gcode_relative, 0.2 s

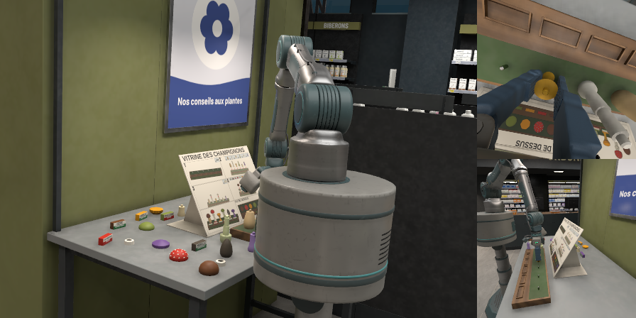R 340 -454 54, 0 2 -100, 11 99 2, 26. Base. Camera -357 1223 569, 44 -88 -17, -89 -46 7

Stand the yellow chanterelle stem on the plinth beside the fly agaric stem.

G91 G1 X0.1 Y0.0 Z0.5 A0.0 B0.0 C0.0 S43.3
